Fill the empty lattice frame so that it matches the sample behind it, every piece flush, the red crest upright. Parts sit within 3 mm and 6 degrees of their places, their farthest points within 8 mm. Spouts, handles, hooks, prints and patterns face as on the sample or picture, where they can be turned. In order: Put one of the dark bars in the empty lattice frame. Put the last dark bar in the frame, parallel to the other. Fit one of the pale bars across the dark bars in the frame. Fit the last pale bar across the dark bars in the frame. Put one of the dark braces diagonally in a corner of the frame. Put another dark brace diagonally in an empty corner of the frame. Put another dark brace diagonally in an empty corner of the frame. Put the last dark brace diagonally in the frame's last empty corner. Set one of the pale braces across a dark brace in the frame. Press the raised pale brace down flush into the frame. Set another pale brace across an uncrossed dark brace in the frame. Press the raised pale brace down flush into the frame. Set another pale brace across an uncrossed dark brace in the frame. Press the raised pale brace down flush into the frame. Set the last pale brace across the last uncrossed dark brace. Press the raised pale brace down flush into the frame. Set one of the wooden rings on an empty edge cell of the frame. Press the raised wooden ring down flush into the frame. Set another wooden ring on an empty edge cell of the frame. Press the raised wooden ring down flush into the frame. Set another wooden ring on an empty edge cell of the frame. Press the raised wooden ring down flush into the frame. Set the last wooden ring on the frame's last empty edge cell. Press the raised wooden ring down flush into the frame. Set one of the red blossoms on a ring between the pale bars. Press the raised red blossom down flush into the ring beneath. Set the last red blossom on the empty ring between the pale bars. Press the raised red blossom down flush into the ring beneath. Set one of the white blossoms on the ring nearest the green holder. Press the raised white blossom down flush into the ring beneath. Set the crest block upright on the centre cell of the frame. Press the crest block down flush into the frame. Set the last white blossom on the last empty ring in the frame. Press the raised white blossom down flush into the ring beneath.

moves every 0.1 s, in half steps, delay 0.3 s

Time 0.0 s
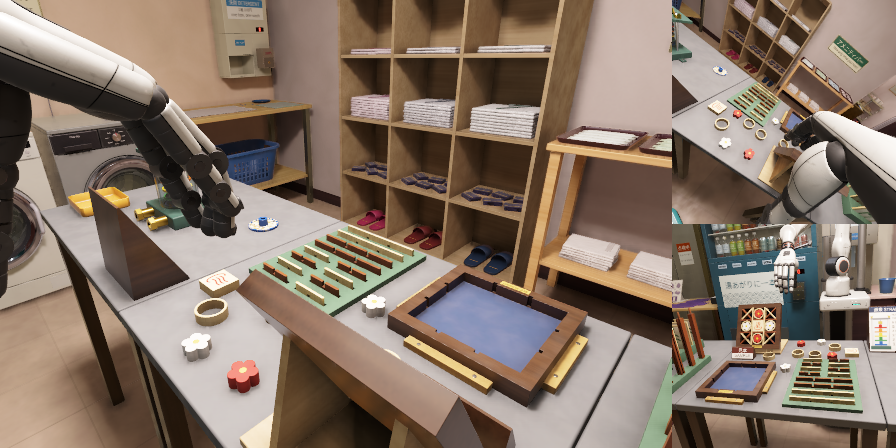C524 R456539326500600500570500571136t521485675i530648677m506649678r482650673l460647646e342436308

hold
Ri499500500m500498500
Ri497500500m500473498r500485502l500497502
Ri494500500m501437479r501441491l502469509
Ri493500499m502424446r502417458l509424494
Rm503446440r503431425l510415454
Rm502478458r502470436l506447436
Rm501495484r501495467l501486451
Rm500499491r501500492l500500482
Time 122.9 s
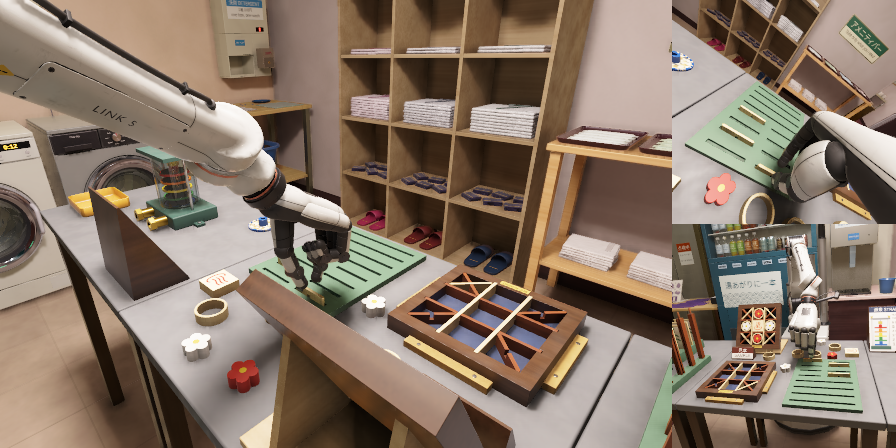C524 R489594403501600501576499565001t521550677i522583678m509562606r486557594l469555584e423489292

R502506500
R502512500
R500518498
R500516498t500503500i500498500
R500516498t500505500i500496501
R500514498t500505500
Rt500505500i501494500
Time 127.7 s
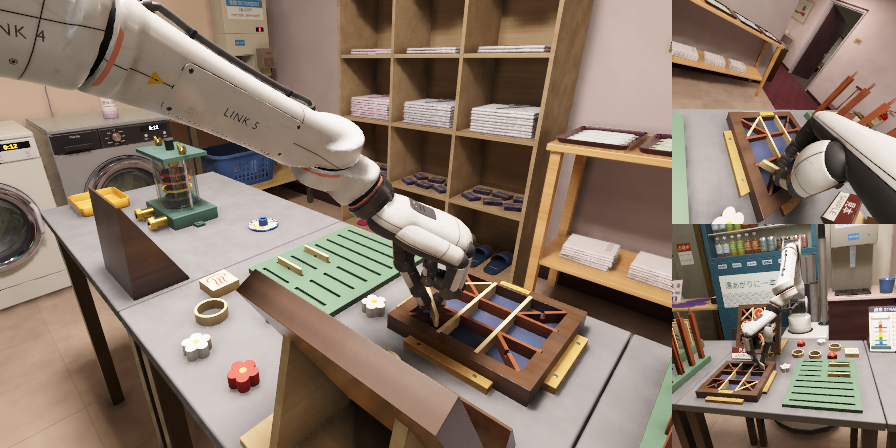C524 R539593384510599507599490491000t522555676i524578678m509564589r486561580l469559572e438494304

R499500496496500499500
R500500500494500499500
R500504502494500501500
R500504500496500501500
hold
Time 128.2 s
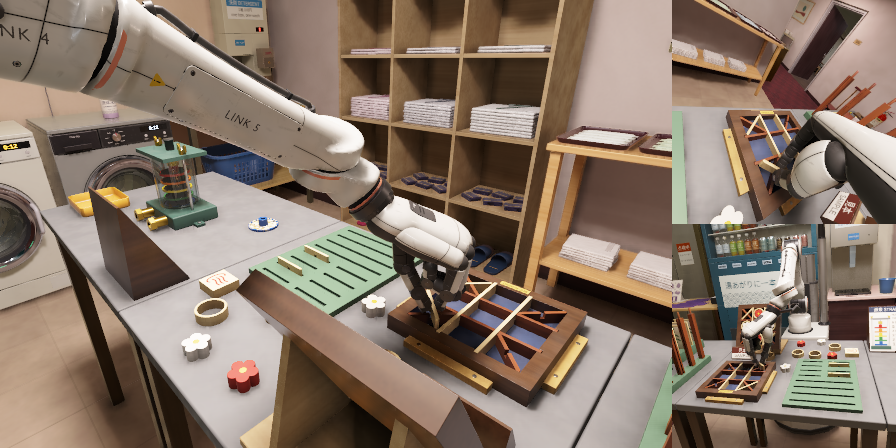C524 R539594384511599504599490491000t522555676i524578678m509564589r486561580l469559572e438494305

R498498500
hold
hold
hold
Rt501505499i500495499
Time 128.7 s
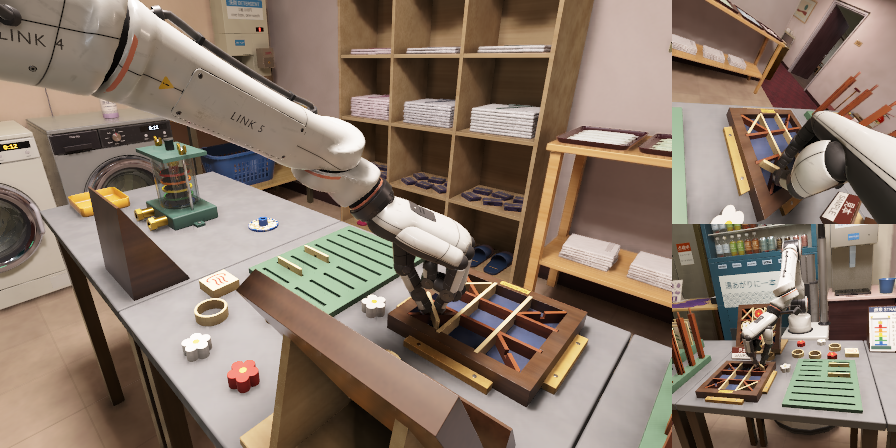C524 R539595384510599503599490491000t522556676i523578678m509564589r486561580l469559572e439495306

R500496498t500499500i500499500
R500494498i500501500
R500494498t500498500i500501500
R498486499t500498500i500502500
R498480499t500497500i500503500
R500476498i500504499m500500501r500500501l500500501
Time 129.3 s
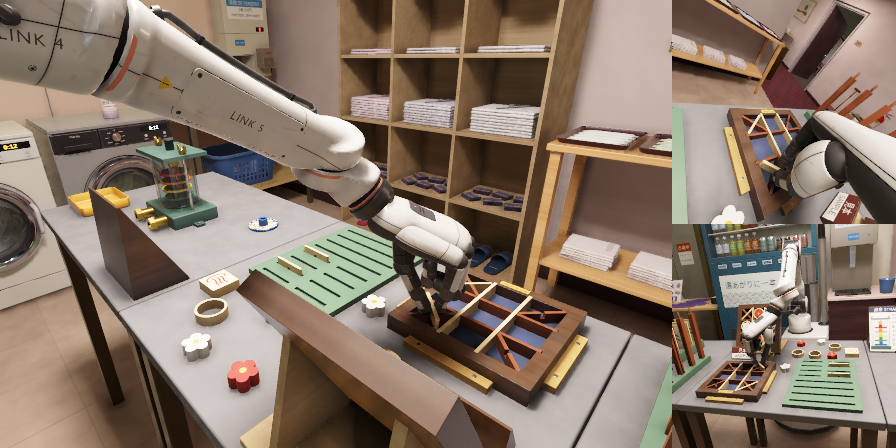C524 R539594384510599503599490491000t521554677i523579679m509564589r486561580l469559572e439495306

R500480498t500498500m500500503r500500504l500499502
R496484499498500509500i499502500m500498510r500497508l501497507
R490488500498500519500m500495509r500495507l501498505
R488496501500500525500m499499509r500497507l501497505
R488502501499500523500i500499500m499502505r500499506l501498504
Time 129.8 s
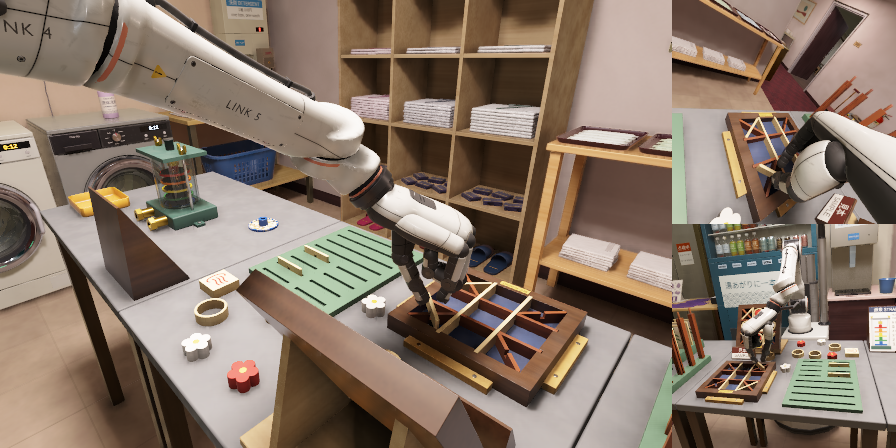C524 R538590384509600503599491491002t521551677i523583678m509564591r486561582l469558574e438494305

R492508500499500515500m499502505
R496514499m500500503r500500503l501500503
R497518497
R497518497m500499501l500501502
R498522499
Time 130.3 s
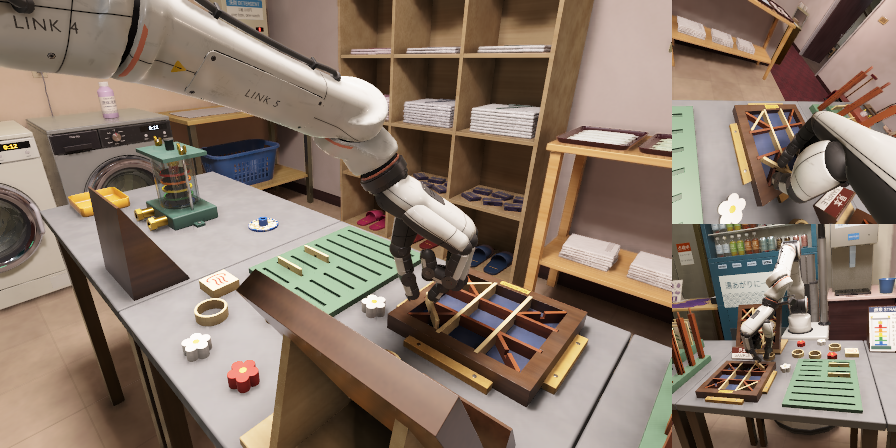C524 R535590385493600501599507491001t521550677i523583678m509563603r486557592l470554582e441496306

R498526499
R498524499i499501500
R497522497
R495522497i499504501
Ri499505501
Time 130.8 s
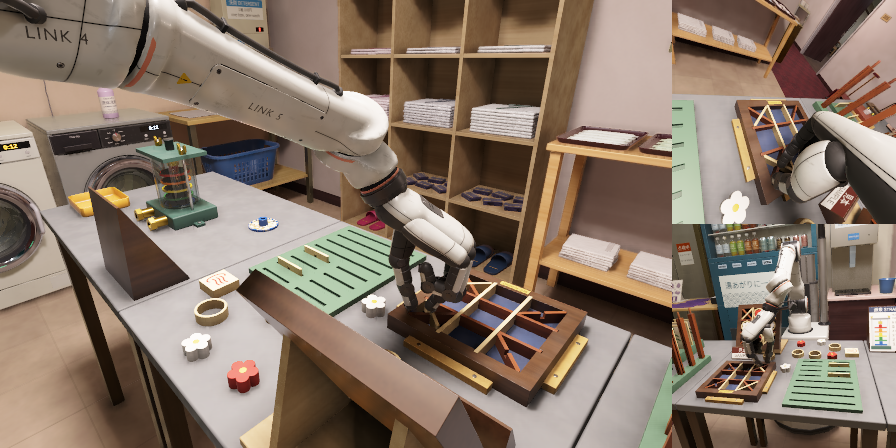C524 R535595385493600502599507491000t521550677i523582678m509562605r486557594l470555584e442496307

Ri499506501
Ri499506502
Ri499507502
hold
Ri498508502
Ri498509503
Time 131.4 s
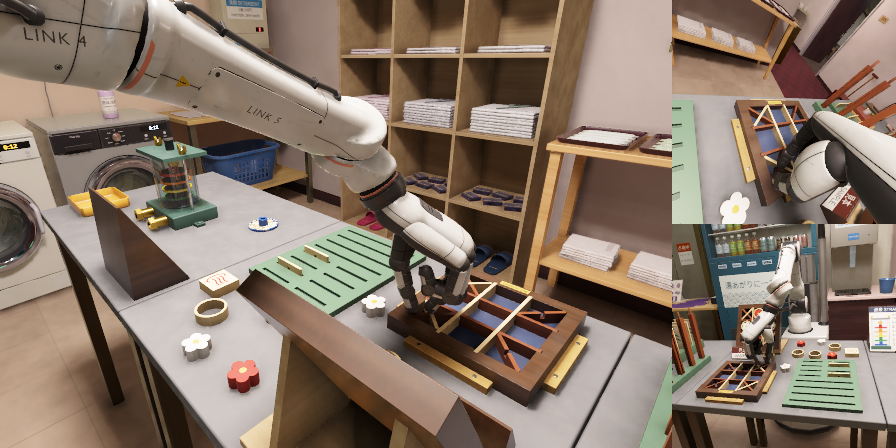C524 R535595385494600502599506491000t521550677i523580677m509562605r486557594l470555584e442496307

R496518499
R496510499i498510503
R496500499
R498490499i498510502
R498480500
R484470518500492500500i500499500
R465466542501482498500i501495499
R446478565501474496500i501494499
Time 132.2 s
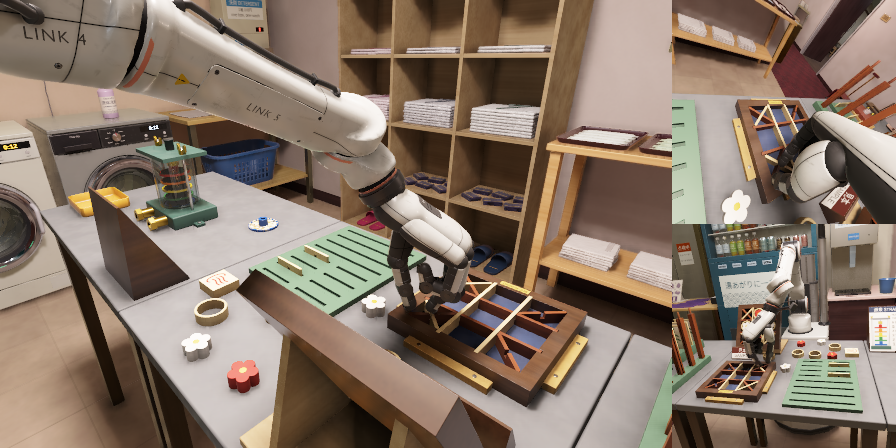C524 R534594385493600501599507491004t521550677i521589680m509562605r486557594l470555584e441496307

R433492578499468496500
R428500584500464498500i500498499
R428500584501464498500
R428500586503464497500
R428498586503464497500
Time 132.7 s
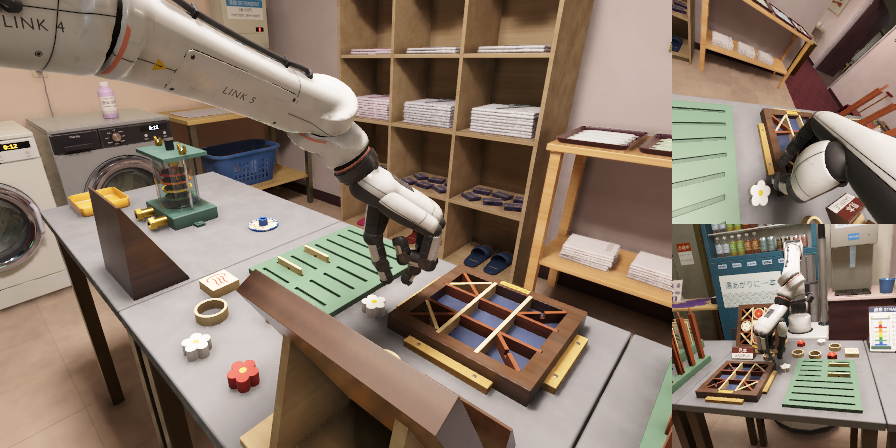C524 R522589400495600499599505512001t521550677i522584679m509562605r486557594l470555584e437496309

R430498583503466497500
R432498583506466499500
R433500580506466499500
R438498575506468499500
R449506560504474499500
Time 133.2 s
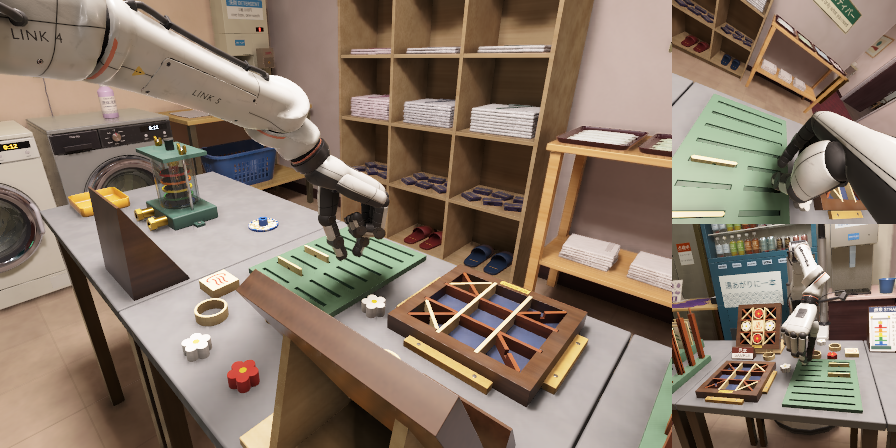C524 R503589423499600499590501544001t521550677i522583678m509562605r486557594l470555584e433498315

R465512542504482499500
R482520521
R495520505502498501500
R500514498
hold
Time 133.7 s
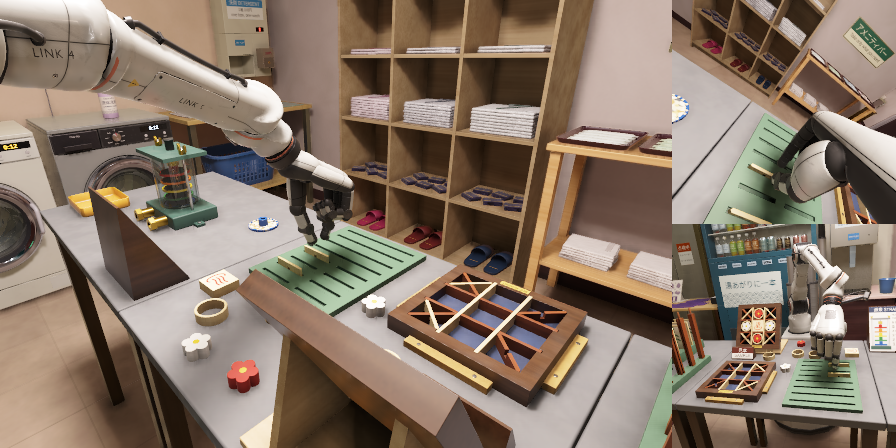C524 R490591439501600500577499563001t521550677i522583678m509562605r486557594l470555584e432500321

hold
hold
hold
hold
hold
hold
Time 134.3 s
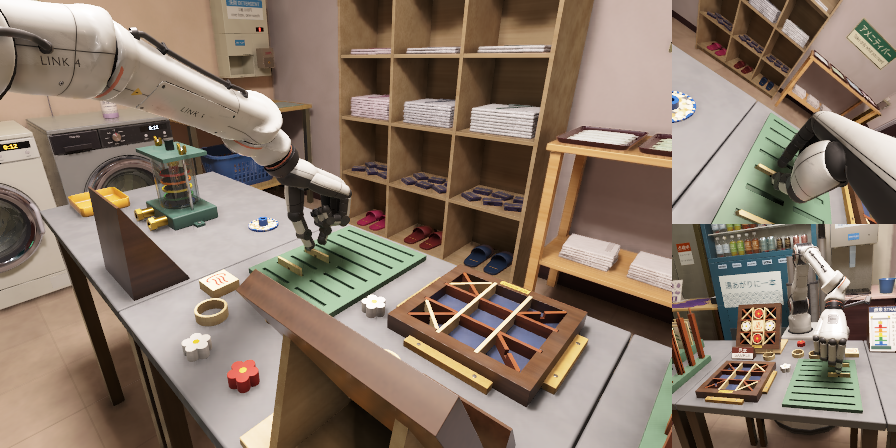C524 R489594440500600501577499564001t521550677i522583678m509562605r486557594l470555584e432501322

hold
R501498498
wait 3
R501504498502498500500
R501510498
R501516498500498500500
R500516498t500503500i500498500
R500516498t500505500i500496500
R500512498t500505500
Rt500505500i501496500
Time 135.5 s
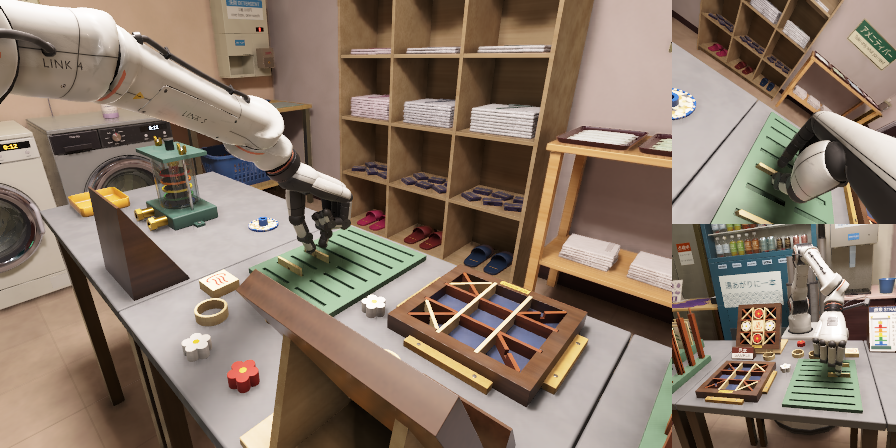C524 R490596440501600501576499565001t521550677i522583678m509562605r486557594l470555584e433501322

Rt500501500i500499500
Rt501504498i501496498m500500499r500500499l500500499
Rt501508497i501493497m500500496r500500496l501501497
R501500496t501510496i501491497m500500495l501501496
Rm500500495r500500496l501501496
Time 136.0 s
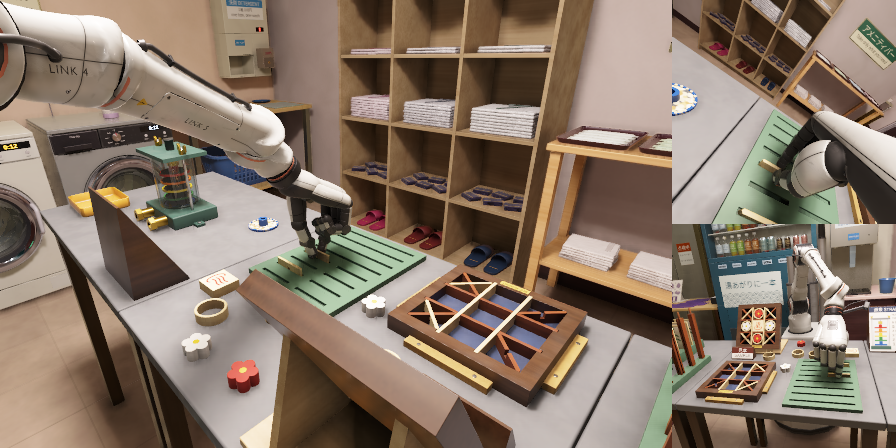C524 R490599441501600501576499565000t521554677i523579678m509561605r486557594l470555584e433501323

Rm500500495r500500496l501501496
Rm500500496r500500496
R500496498m500500496r500501496l500501497
R500488498m500500496r500501496l500501497
R500474498
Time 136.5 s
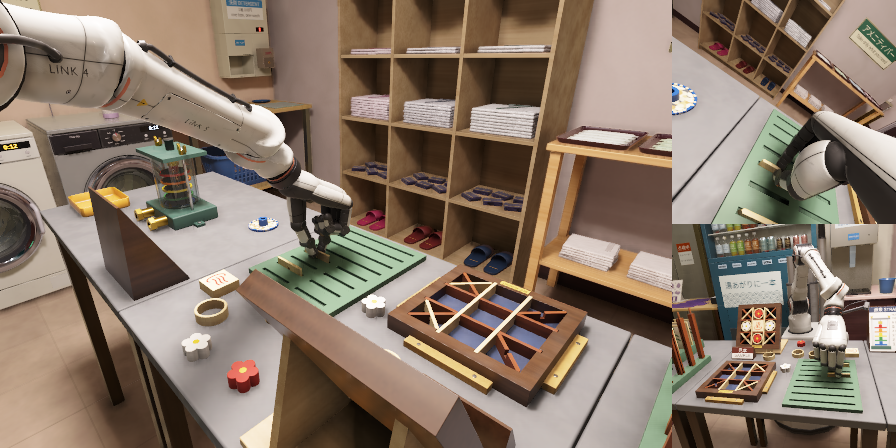C524 R490599440501600501576499565000t522555676i523578678m509562598r486557587l470557578e433501323

R505450495500502500500m500500496r499501496l500501497
R514436490500504500500
R545444472502510500500m500501496r499502498l500501498
R575468453502518501500
R591486443502522501500m500501498r500502499
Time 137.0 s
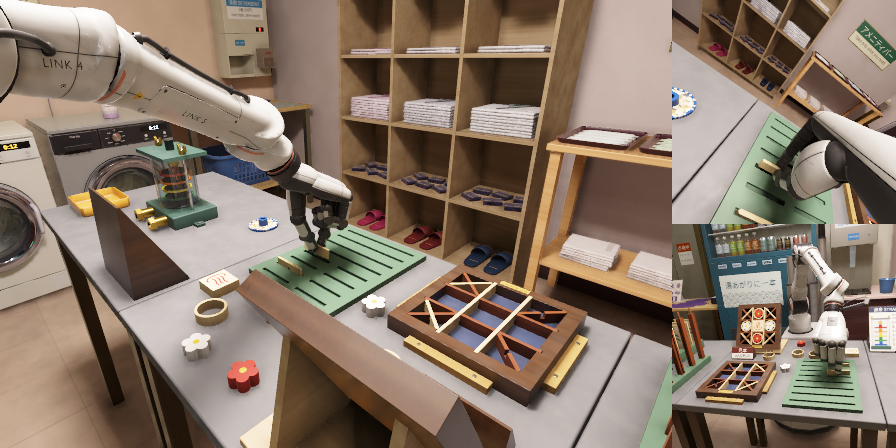C524 R491592440501600501577498564000t521555676i523578678m509562592r486558582l470559574e433500320

R590494441502522500500
R592498440501522498500
R592498440501524498500
R593500442501524498500
R591498443501522498500
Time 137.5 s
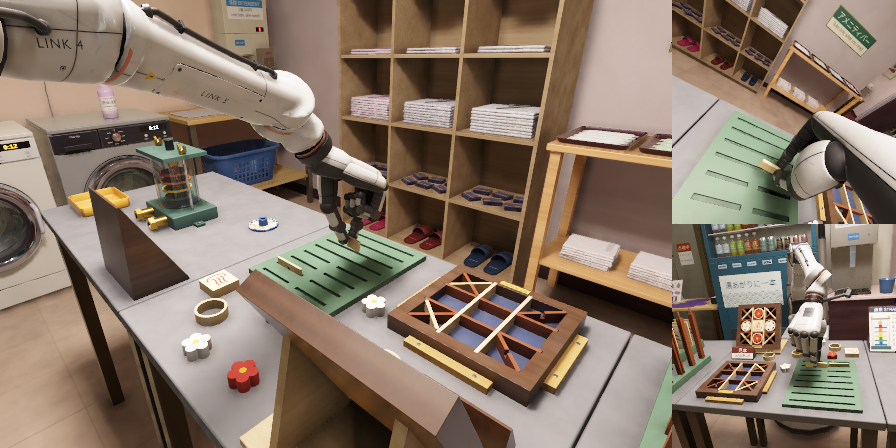C524 R511586427501600503586498550000t521555676i523578678m509564589r486560580l469559573e437498315

R592498440501522498500
R591498443501522496500
R593500442501524496500
R591498443501524496500
R593498442501524498500
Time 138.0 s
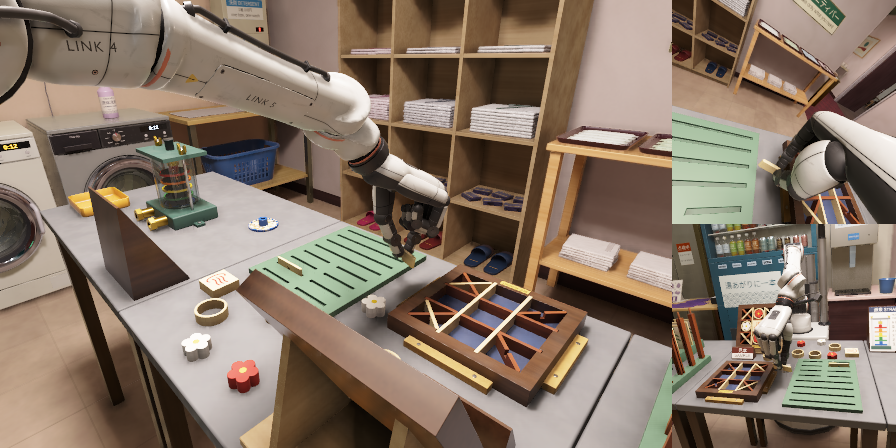C524 R534586414502600505594496533000t521555676i523578678m509564589r486560580l469559573e443500314

R591498443501522498500
R591500443501522496500
R589500443501522496500
R584500448501520496500
R575500455501518496500
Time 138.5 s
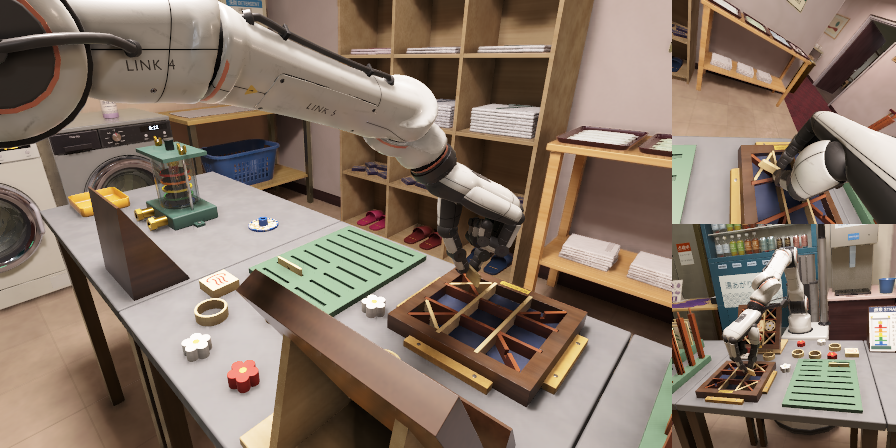C524 R562586397505600506599495510000t521555676i523578678m509564589r486560580l469559573e455505314

R555510466499514496500
R537518474499510496500
R516524488500506498500
R505520495
R498512500
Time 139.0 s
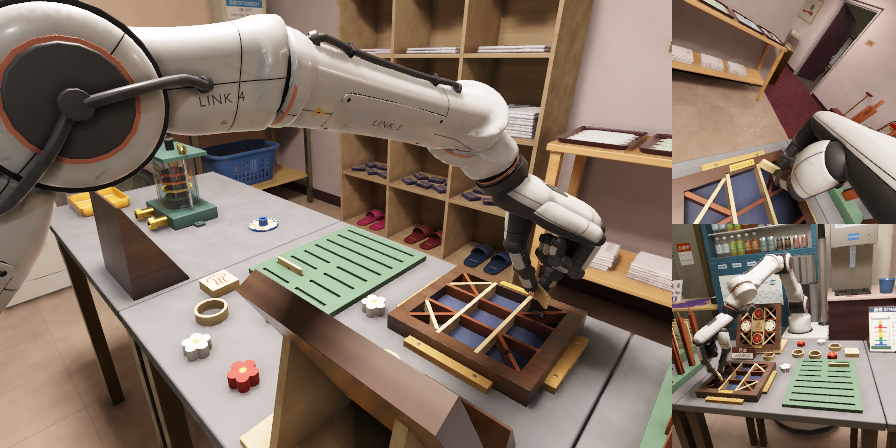C524 R582588385507600506600493493000t521555676i523578678m509564589r486560580l469559573e464511314

R498502500
hold
hold
hold
hold
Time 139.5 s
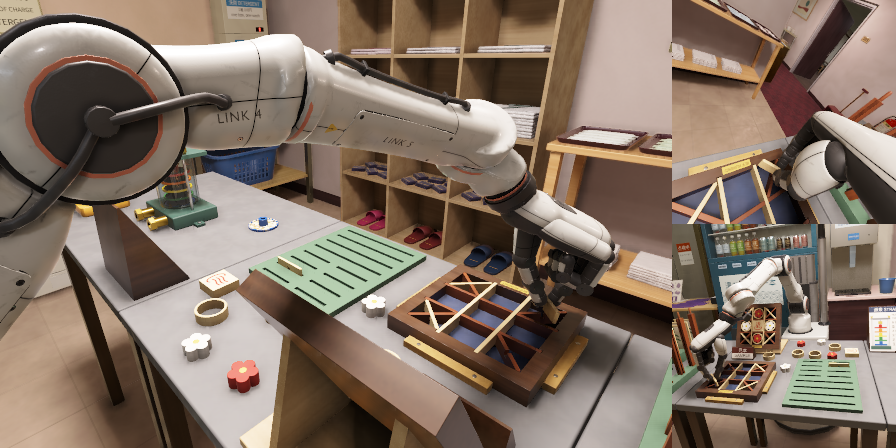C524 R583592384508600506599492492000t521555676i523578678m509564589r486560580l469559573e465512315

hold
hold
hold
R498498499
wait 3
R498500499501500494500
R496500499500500490500
R494500499499502488500t502508498r500501499
R494502499500502490500
R496504499501500494500
